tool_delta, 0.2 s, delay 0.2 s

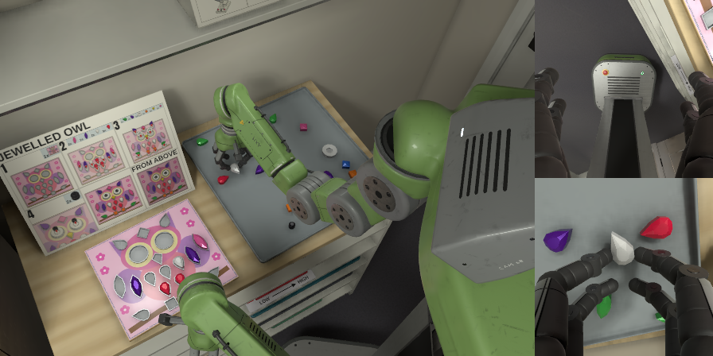R -38 1184 817, 0 100 0, -97 0 -26, 19, tips 18 -17 146, 18 17 147, -18 13 145, -18 -14 145. L -67 1089 287, 0 100 0, 11 0 99, 126, tips 18 74 147, 18 -74 147, -18 -74 147, -18 74 147. Base. Camera 1224, 4 84 54, 100 -5 0

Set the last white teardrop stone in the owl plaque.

R558562488500500504486t500503499i500496498m500499500r500501500 L500500500500500500500 B500500500
